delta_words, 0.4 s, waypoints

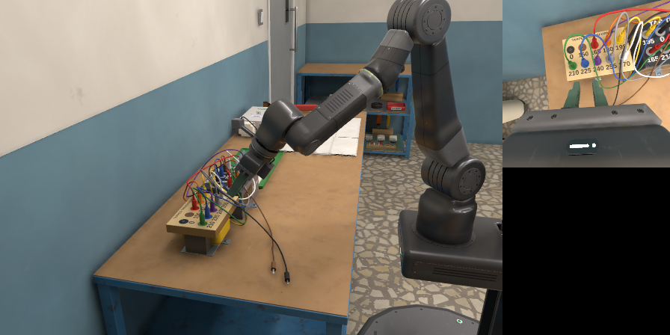R -54 446 952, -54 83 15, 34 5 94, 23. Base. Camera 628, -1 38 93, 100 3 0

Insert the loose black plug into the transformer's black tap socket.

R right 42 down 10 near 13 tipnear 18 cw 13 tipright 15 close 1
